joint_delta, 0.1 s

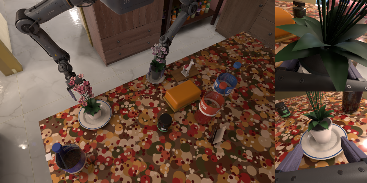R joints -53 65 -42 93 68 14 -116, 162 -484 102, 92 5 -40, 5 -100 0, 94. L joints 13 41 -97 93 35 10 -150, 268 21 55, 55 -79 -28, -82 -57 0, 81. Torso joints 618. Base. Camera 849 -533 942, -49 33 -81, 58 82 -1

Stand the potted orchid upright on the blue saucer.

L508499499508482463495490 B500500500
